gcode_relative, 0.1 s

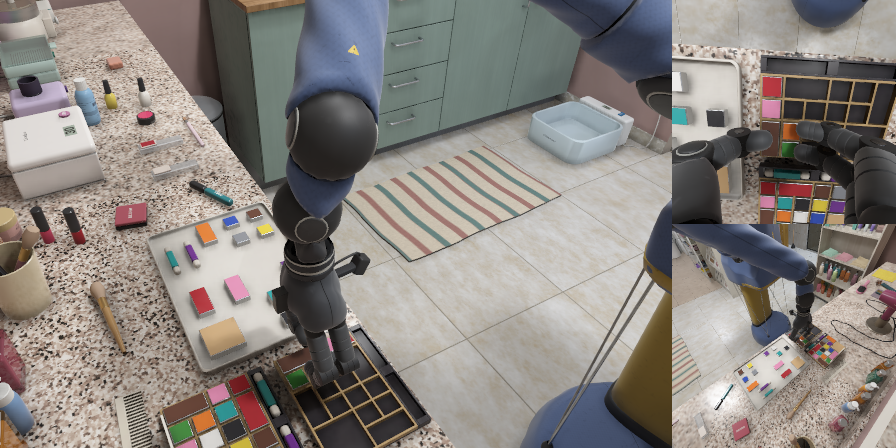R 666 -423 39, -1 -1 -100, 25 97 -1, 26, tips 0 -25 159, 15 23 160, -15 23 160. Base. Camera 967 -55 667, -53 -56 -64, -73 68 0

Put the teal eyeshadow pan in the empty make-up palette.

G91 G1 X-5.6 Y-18.1 Z3.8 A0.4 B-0.4 C0.0 S26.1
